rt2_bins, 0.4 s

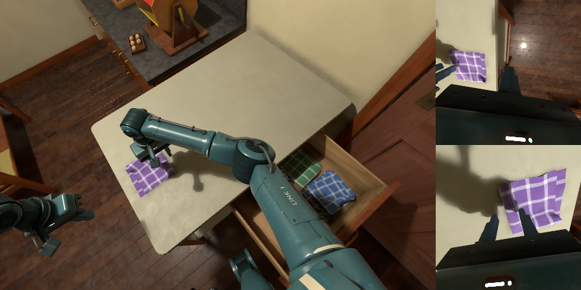R 567 -114 880, -1 5 -100, -5 100 5, 44. L 490 124 957, 0 -17 -99, 10 98 -17, 0. Base. Camera 209 -175 1505, 41 -17 -90, -56 -83 -9

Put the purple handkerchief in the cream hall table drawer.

0 131 132 127 128 128 128 153 128 128 128 128 128 128 255 128 128 128
